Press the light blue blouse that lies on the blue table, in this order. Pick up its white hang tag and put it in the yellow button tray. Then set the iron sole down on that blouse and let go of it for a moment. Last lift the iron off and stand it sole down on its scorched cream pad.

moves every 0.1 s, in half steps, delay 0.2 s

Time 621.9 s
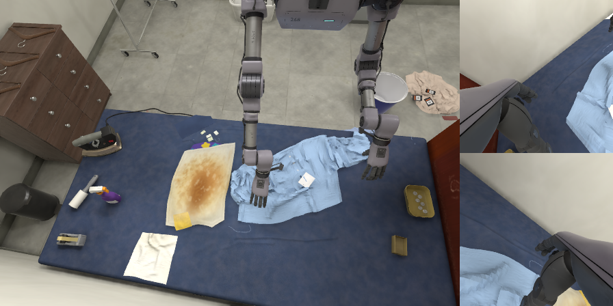C564 R516803338500600500484500401096t515488623i526605624m505606625r484606622l460602603e506696416 L631775360500600500516500599096t515512623i526395624m505394625r484394622l460398603e638727464

hold
B500495497
B501483488
B501468477
B501454468
B501445462
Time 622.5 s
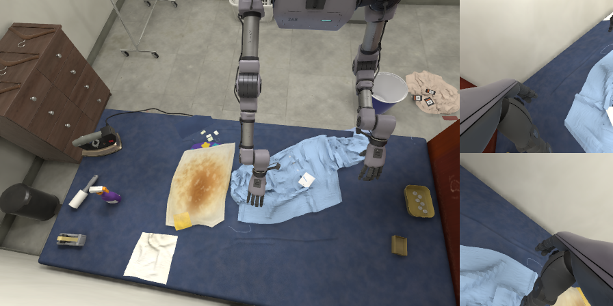C564 R509803339500600500482500402096t515488623i526605624m505606625r484606622l460602603e502696418 L625775359500600500518500598096t515512623i526395624m505394625r484394622l460398603e635727464

B502444461
B502448463
B501459471
B500473481
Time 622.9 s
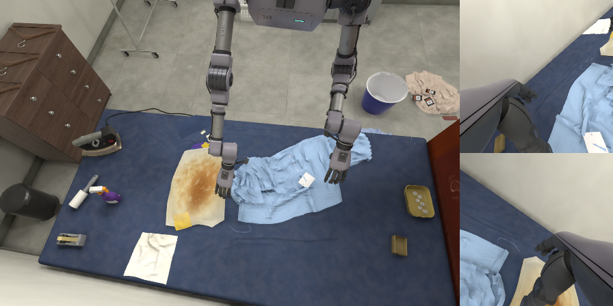C564 R470803350500600500471500404096t515488623i526605624m505606625r484606622l460602603e474696428 L587775357500600500529500596096t515512623i526395624m505394625r484394622l460398603e611727460

B500489492
hold
hold
hold
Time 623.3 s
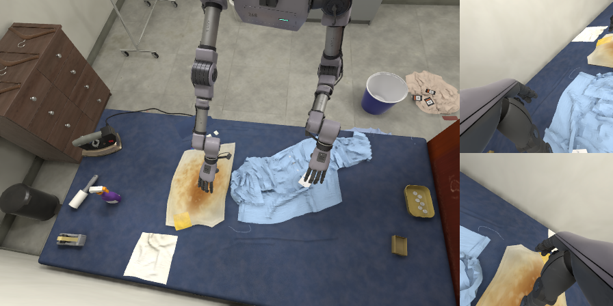C564 R454803357500600500466500406096t515488623i526605624m505606625r484606622l460602603e458696436 L571775358500600500534500594096t515512623i526395624m505394625r484394622l460398603e596727459

hold
hold
hold
R500504500e500504500 L500504500
R500514500e500514500 L500514500e500514500
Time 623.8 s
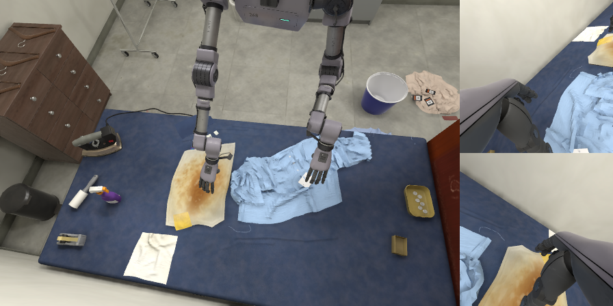C564 R455803356500600500466500406096t515488623i526605624m505606625r484606622l460602603e459696436 L572775358500600500534500594096t515512623i526395624m505394625r484394622l460398603e597727459

R500528500e500528500 L500528500e500528500
R500540500e501546506 L500540500e500538500
R500552500e510572523 L500550500e498542500
R500556500e510574523 L500554500e498546500
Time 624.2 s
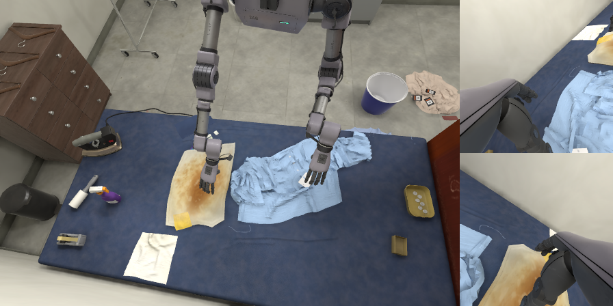C564 R455807357500600500466500406096t515488623i526605624m505606625r484606622l460602603e459699436 L572779358500600500534500594096t515512623i526395624m505394625r484394622l460398603e597730459

R500552500e506558511 L500550502e498546500
R499546496e501548504 L500546498e500544500
R499546496e500546502 L500544500e500544500
R500546498e500544500 L500544500e500544500
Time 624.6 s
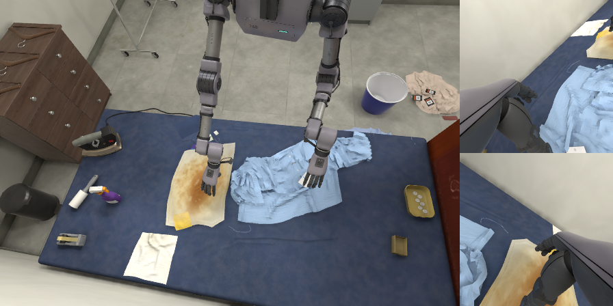C564 R455817357499600500466500406096t515488623i526605624m505606625r484606622l460602603e460713439 L572789358500600500534500594096t515512623i526395624m505394625r484394622l460398603e597740459

R500546498e500542498 L500544500e500544500
R500548498e500548502 L500546500e500546500
R500546498e497540496 L500544500e500546500
R500534498e489506471 L500532500e502542500
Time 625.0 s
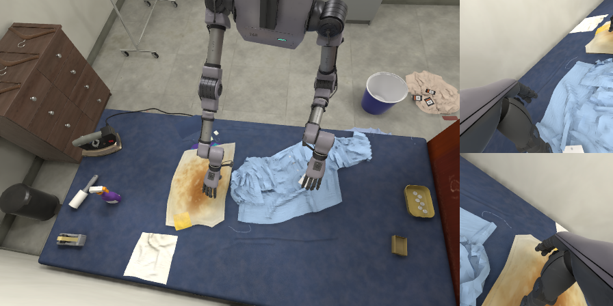C564 R455828357499600500466499406096t515488623i526605624m505606625r484606622l460602603e460722439 L572800358500600500534500594096t515512623i526395624m505394625r484394622l460398603e597750459

R497518496e490496475 L500518498e502528500
Re496496490
hold
hold
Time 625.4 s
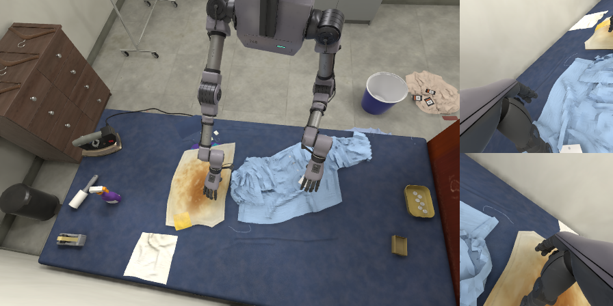C564 R455834356500600500466500406096t515488623i526605624m505606625r484606622l460602603e458727436 L572806357500600500534500594096t515512623i526395624m505394625r484394622l460398603e597758459

hold
hold
L508522509500480500500t500497501i500503501m500503500r500504500l501502501
L515544518500458500500t500494501i499507501m500507500r501507500l501505503
L520560523500446500500t500495501i499507501m500505500r500505500l501507503
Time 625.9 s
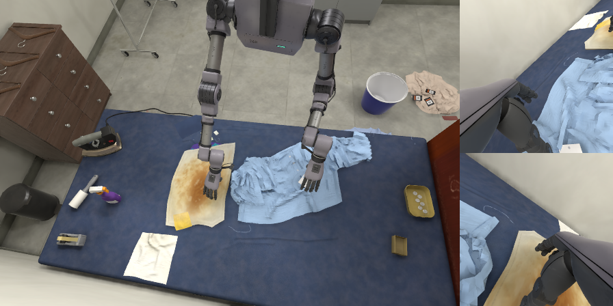C564 R455834356500600500466500406096t515488623i526605624m505606625r484606622l460602603e458727436 L572806357500600500532500595096t515512623i526395624m505394625r484394622l460398603e597758459

L522562523500442500500t500496500i500504500m500505500r500505500
L522562523500442500500t500498500i500499500m500501500r500504500l500501500
L522562523500442498500t500489502i500504501m500503500l500500501
L522562521500442498500t500498500i500501500m500501500r500501500
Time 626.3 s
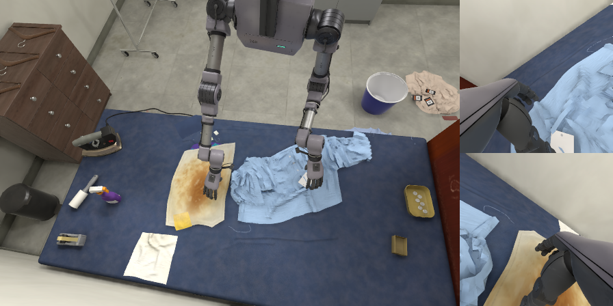C564 R455834356500600500466500406096t515488623i526605624m505606625r484606622l460602603e458727436 L576817362499600500499500600090t515506624i525402626m505400625r484400622l462405606e591759465

L519562519498442498500t500496500m500501500r500501500
L517564516500440498500t500486501i500506501m500504501
L512564514500444500500t500502500i500501500m500502500
L509558509500448500500
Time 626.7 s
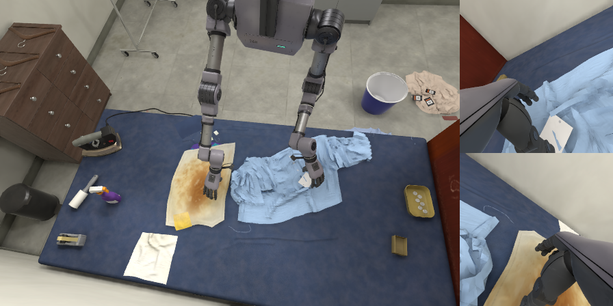C564 R455834356500600500466500406096t515488623i526605624m505606625r484606622l460602603e458727436 L581832367500600500452500588082t515499625i525403626m505402625r485404622l462405607e585760466

L507550507500456500500
L502528502500474500500
L500512502t500501499
hold
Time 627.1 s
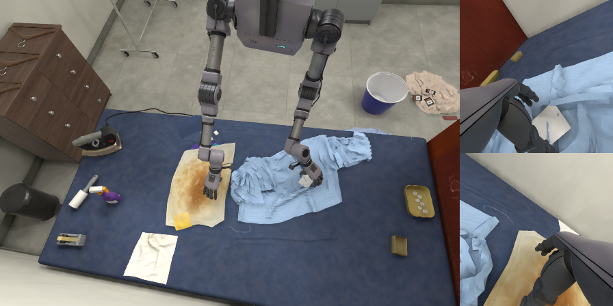C564 R455834356500600500466500406096t515488623i526605624m505606625r484606622l460602603e458727436 L582843368500600500425500566082t515502625i525405626m505404625r485404622l462405607e579760458

hold
hold
L500502502
L503506504500498500500
L503510506
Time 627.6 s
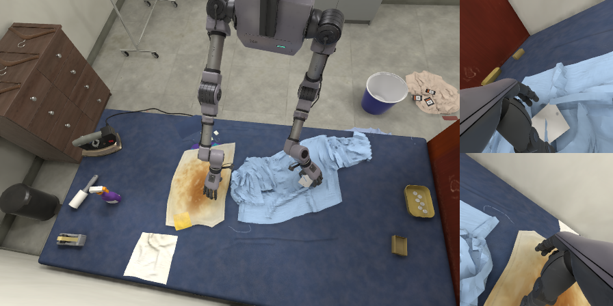C564 R455834356500600500466500406096t515488623i526605624m505606625r484606622l460602603e458727436 L582844369500600500424500565083t515502624i525404626m505404625r485404622l462405607e578759457

L503510504
L501510504
L501510504
L500510502500500498500
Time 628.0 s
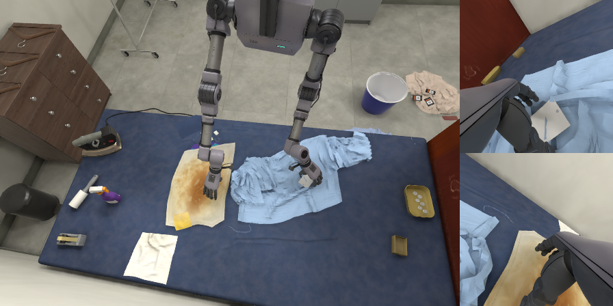C564 R455834356500600500466500406096t515488623i526605624m505606625r484606622l460602603e458727436 L583846370500600500423500564083t515502624i525404626m505404625r485404622l462405607e578759457

L500512500
L500512500
L500510500
L500510500
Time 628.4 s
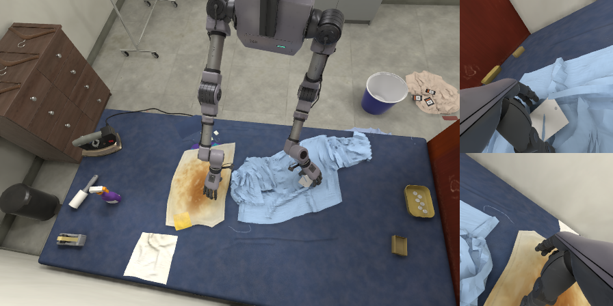C564 R455834356500600500466500406096t515488623i526605624m505606625r484606622l460602603e458727436 L583848370501600500423500564083t515502624i525404626m505404625r485404622l462405607e578759456

L500510500
L500510500
L500500500
hold
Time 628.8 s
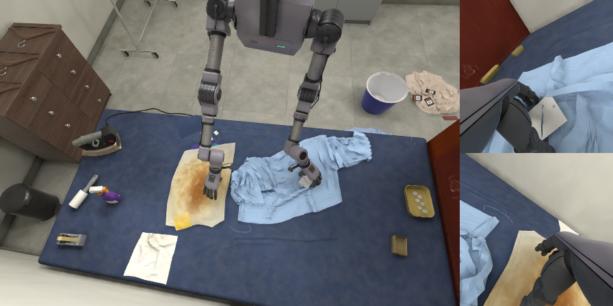C564 R455834356500600500466500406096t515488623i526605624m505606625r484606622l460602603e458727436 L583850370501600500423500564083t515502624i525404626m505404625r485404622l462405607e577759454

Lt500499501
hold
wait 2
L502500500i500499500r500501500
Lt500495501i500501500m500502500r500504500l501503502
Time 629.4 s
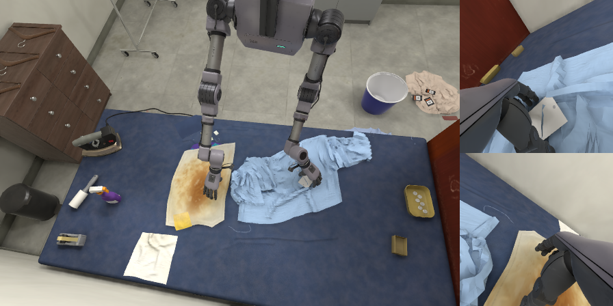C564 R455834356500600500466500406096t515488623i526605624m505606625r484606622l460602603e458727436 L583850370501600500423500564083t515502625i525404626m505404625r485404622l462405607e577759454

Lt500489501i500505500m500503500r500505500l501504502
Lt501484501i500507501m500504500
Lt501487500m500504500r500502500l500502501
Lt501494500i500502500r500503500l501502501
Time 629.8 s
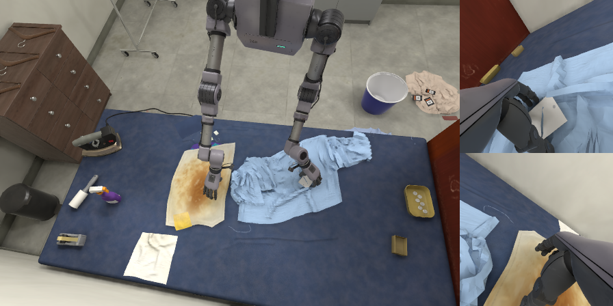C564 R455834356500600500466500406096t515488623i526605624m505606625r484606622l460602603e458727436 L583850370501600500423500564079t515499625i525406626m505406625r485407622l463408608e577759454

Lt500500499m500502500r500504500l501503501
Lt501495499i499508500m500512500
Lt502493499i499510500m500512500
Li499509499m500510500
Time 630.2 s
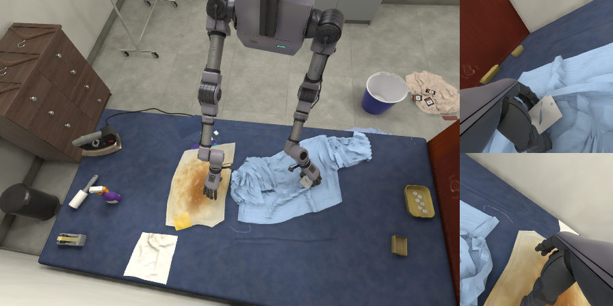C564 R455834356500600500466500406096t515488623i526605624m505606625r484606622l460602603e458727436 L583849370500600500423500564066t515491625i524411626m505410625r486412622l463412610e577759454

L500500500t501496500i500505499
hold
hold
hold
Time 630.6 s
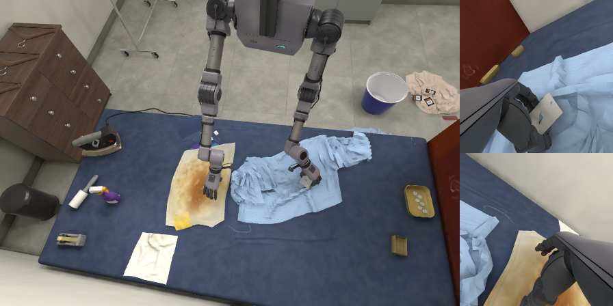C564 R455834356500600500466500406096t515488623i526605624m505606625r484606622l460602603e458727436 L583849370501600500423500564053t516488625i523420626m505420626r486413622l464413610e577759454

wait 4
L500486500
L502470502
L508458501500510500500
L514452502500524500500
L524450500498540500500
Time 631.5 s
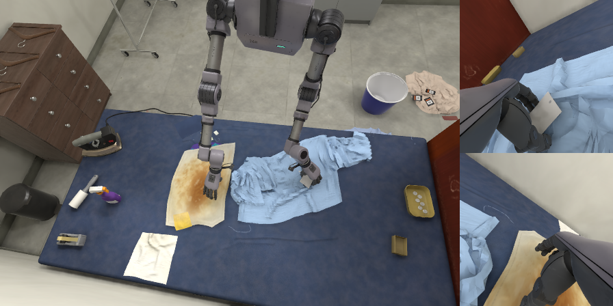C564 R455834356500600500466500406096t515488623i526605624m505606625r484606622l460602603e458727436 L583847370501600500423500564052t516487625i523421626m505420626r486413622l464413610e578759456

L531454501500554500500
L539464502500560500500
L545474501500560502500
L551486502500562500500
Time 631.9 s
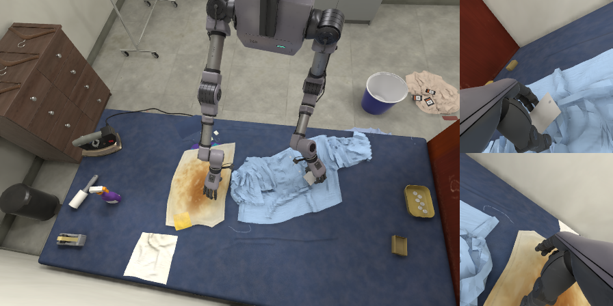C564 R455834356500600500466500406096t515488623i526605624m505606625r484606622l460602603e458727436 L587837370501600500439501579052t516487625i523421626m505421626r486413622l464413610e587760466

L555494501500562500500
L557498503500560500500
L559498503500562500500
L557500503500560502500
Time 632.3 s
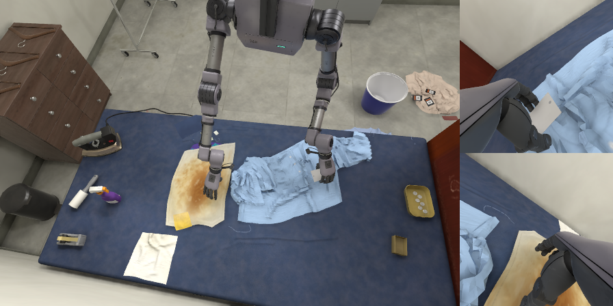C564 R455834356500600500466500406096t515488623i526605624m505606625r484606622l460602603e458727436 L597833370500600500480500598052t516487625i523421626m505421626r486413622l464413610e605756470

L551500502500552502500
L531500503500532500500
L511500502500514500500
hold
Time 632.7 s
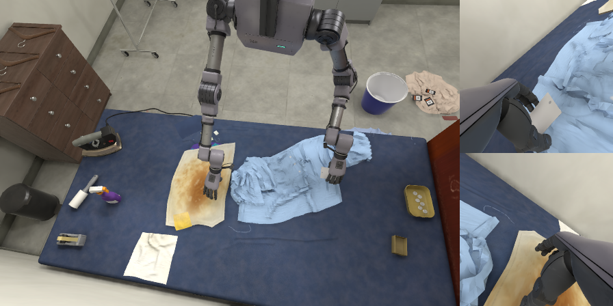C564 R455834356500600500466500406096t515488623i526605624m505606625r484606622l460602603e458727436 L610832371500600500528500596052t516487625i523421626m505421626r486413622l464413610e623749467

hold
hold
B503505502
B507514506
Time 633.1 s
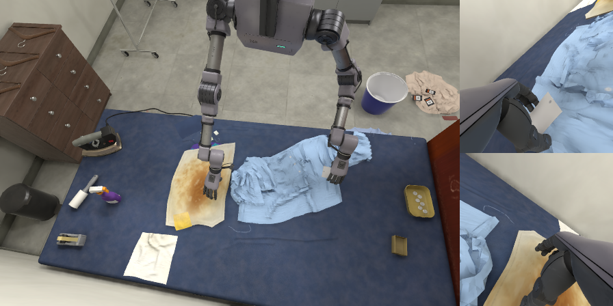C564 R455834356500600500466500406096t515488623i526605624m505606625r484606622l460602603e458727436 L611832371500600499534501594052t516487625i523421626m505421626r486413622l464413610e626748466

B513524511
B518533515
B522541519
B525548522
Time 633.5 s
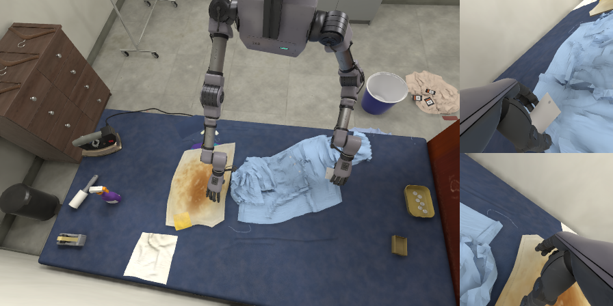C564 R461834351500600500468500405096t515488623i526605624m505606625r484606622l460602603e463727430 L617833368500600500532500595052t516487625i523421626m505421626r486413622l464413610e630748463

B528554524
B530558525
B531560526
B532561528
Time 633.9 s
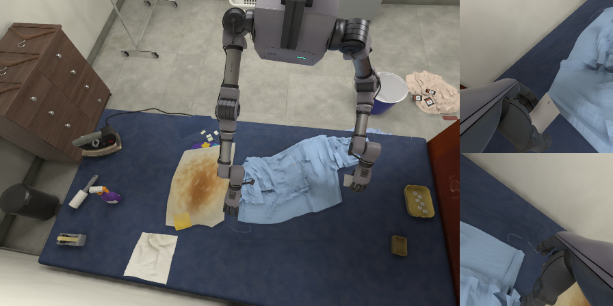C564 R485834330500600500474500403096t515488623i526605624m505606625r484606622l460602603e483727409 L640833358500600500526500597052t516487625i523421626m505421626r486413622l464413610e647748453

B530558527
B528555525
B526551522
B524545520
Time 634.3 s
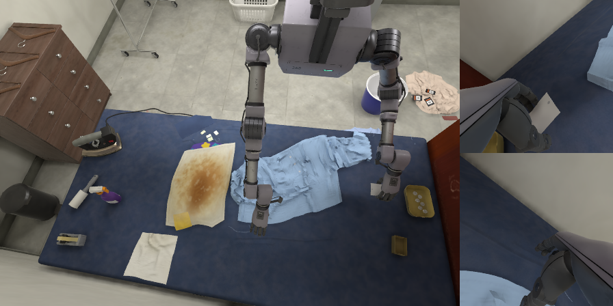C564 R519834306500600500482500402096t515488623i526605624m505606625r484606622l460602603e510727385 L671832345500600499518501598052t516487625i523421626m505421626r486413622l464413610e670748441

B520537517
B515528513
B509518508
B504508504
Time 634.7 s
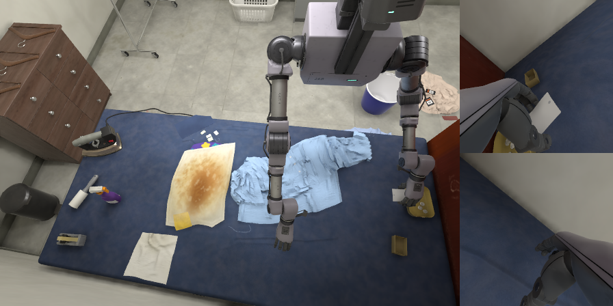C564 R546834289500600500488500401096t515488623i526605624m505606625r484606622l460602603e532727368 L695832338500600499512501599052t516487625i523421626m505421626r486413622l464413610e688748434

L496502502
hold
hold
hold
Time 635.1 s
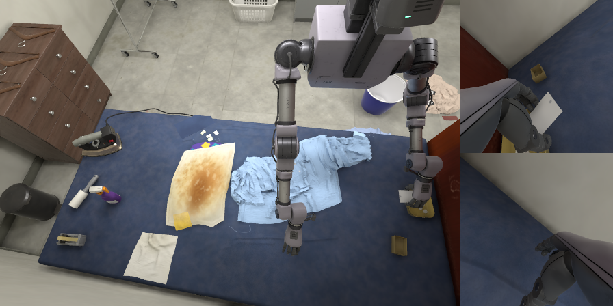C564 R552834286500600500489500401096t515488623i526605624m505606625r484606622l460602603e537727364 L701832337500600500511500599052t516487625i523421626m505421626r486413622l464413610e693748432

hold
hold
L524508498500498500500
L550514498500496500500
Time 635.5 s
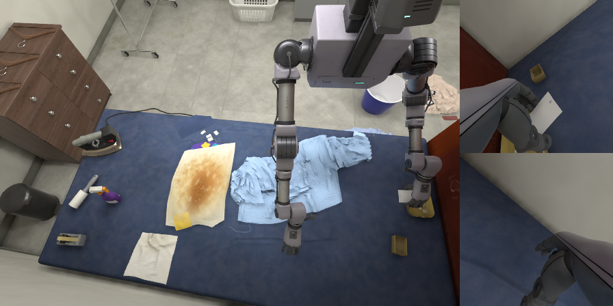C564 R552834286500600500489500401096t515488623i526605624m505606625r484606622l460602603e537727364 L700832337500600500511500599052t516487625i523421626m505421626r486413622l464413610e692748432

L569518495500494500500
L570520497500494500500
L566522497500494500500
L560522497
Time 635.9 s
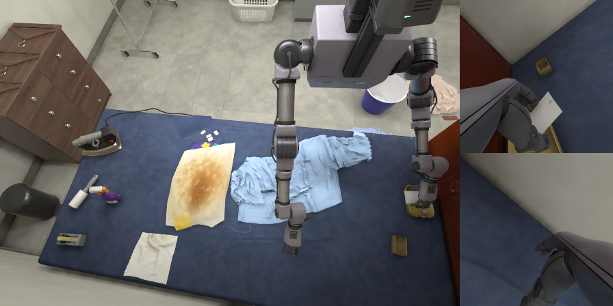C564 R552834286500600500489500401096t515488623i526605624m505606625r484606622l460602603e537727364 L711836336500600500507500600052t516487625i523421626m505421626r486413622l464413610e696746429

L544528497500496498500
L530534498
L512538501
L504532498
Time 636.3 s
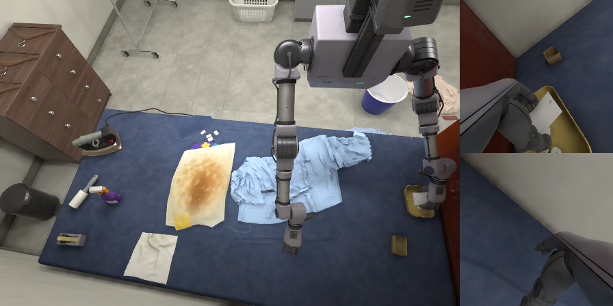C564 R552834286500600500489500401096t515488623i526605624m505606625r484606622l460602603e537727364 L723841336500600499504501600052t516487625i523421626m505421626r486413622l464413610e698745421

L500520498
L500508500
L500502502502500500500
hold
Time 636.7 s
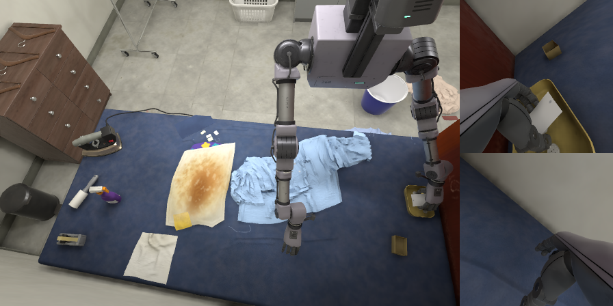C564 R552834286500600500489500401096t515488623i526605624m505606625r484606622l460602603e537727364 L724846335500600499504501600052t516487625i523421626m505421626r486413622l464413610e696746414

hold
Rt500502501i500499501m500498500r500498500l500499501 L498500502t499502500i500497500m500497500r500505500l501504500
Rt500505501i500495501m500495500r500495500l501496502 L500496502t498506500i501493500m500492500r500501500l500501500
Rt500508501i499492501m500492500r501492500l501494503 Lt498510499i501488499m500488499r500497500l499498499
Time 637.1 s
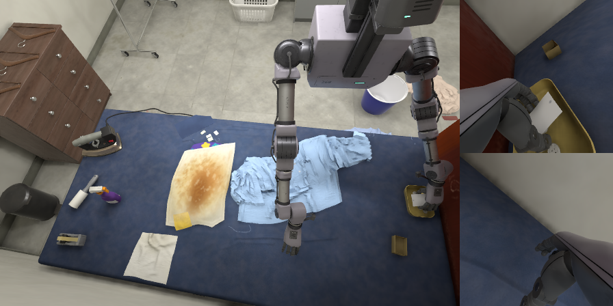C564 R552834286500600500489500401096t515488623i526605624m505606625r484606622l460602603e537727364 L724846335501600500504500600052t516487625i523421626m505421626r486413622l464413610e696746414

Rt500507501i499492500m500490500r501491500l501493503 Lt499510500i501490500m500490500r499493500l498492498
Rt500506500m500495500r500495500 Lt500506500i501495500m500495500l498491497
Rt500501500i500501498m500500501r500497500l500499500 L500496500t501502500l498492497
Rt500511501i500502500m500497500r500498500l500499501 L500480500
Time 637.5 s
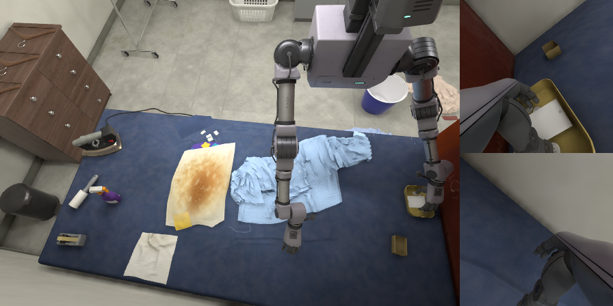C564 R552834286500600500489500401084t515497625i525594627m505596625r485596622l462595607e537727364 L724846336500600500504500600075t514498624i525408625m505408625r485410622l464414610e696746415

Rt500501500i500500499m500498500r500499500 L500462500l499497499
Rt500505500i500497500m500500499r500499500 L496444500
Rt500514500i499490500m500497500 L486430495
Rt500497500i500499500m500499500 L461422489
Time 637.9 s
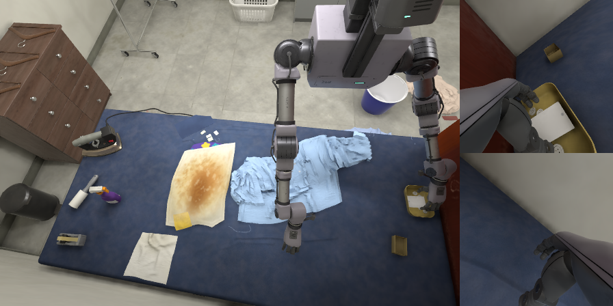C564 R552834286500600500489500401077t515502625i525594626m505594625r485594622l462593607e537727364 L724840336500600500504500600075t515498624i525408625m505408625r485409622l463410609e698745418

Ri500503499 L435422483
Ri500505500 L408432477
Ri500502500 L390442471500500502500
L380448469
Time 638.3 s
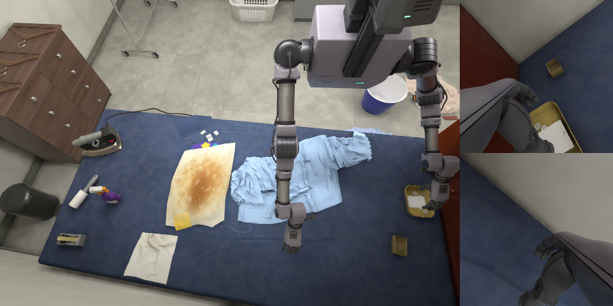C564 R552834286500600500489500401077t515501625i525593625m505593625r485594622l462593608e537727364 L714824333501600500504500600075t515498624i525408625m505408625r485409622l463409608e703741428

L384450469
L384448469
L382448469
L384450471
